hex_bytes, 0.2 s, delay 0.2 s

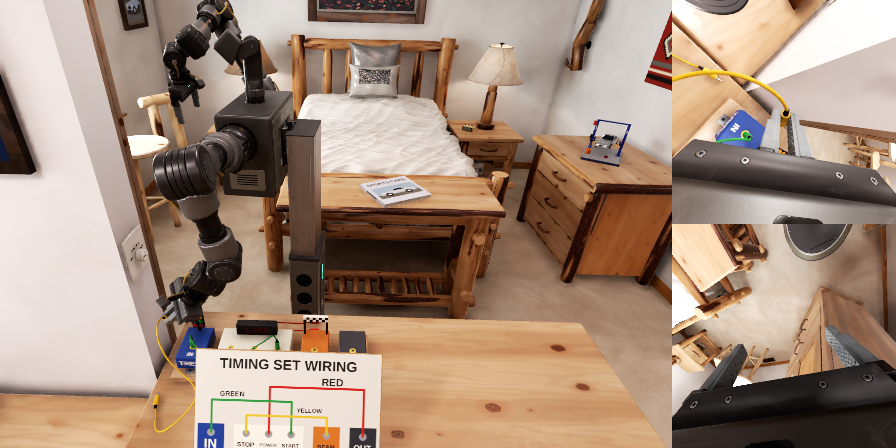R -532 415 1503, -3 96 29, -22 27 -94, 110. L -432 775 815, -65 75 14, -39 -49 78, 12. Base. Camera 1796, 1 51 86, 100 -2 0

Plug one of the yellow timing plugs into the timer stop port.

800800800800800800000800800800800800800FFF800800800
